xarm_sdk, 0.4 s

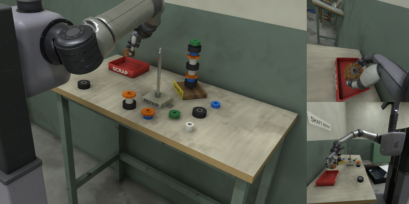R 575 117 905, -26 23 -94, 68 74 -1, 44, tips 13 11 105, 20 67 105, 5 66 105, -9 36 47. Base. Camera -429 -761 1396, 70 52 -48, 61 -79 4
arm.set_servo_cartesian([574.9, 116.6, 905.1, -179.4, -20.3, 137.4])
arm.set_gripper_position(459)
arm.move_thumb(12.8, 10.6, 104.7)
arm.move_index(20.0, 67.2, 105.4)
arm.move_middle(4.9, 66.3, 105.1)
arm.move_ring(-9.1, 36.0, 46.7)
base.move(0.0, 0.0, 0.0)

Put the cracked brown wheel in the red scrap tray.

arm.set_servo_cartesian([588.8, 149.2, 864.5, -180.0, -19.9, 135.5])
arm.set_gripper_position(304)
arm.move_thumb(12.8, 22.4, 103.4)
arm.move_index(19.5, 62.1, 105.0)
arm.move_middle(4.9, 60.2, 103.9)
arm.move_ring(-9.1, 36.1, 46.6)
base.move(-0.1, 0.2, 0.0)
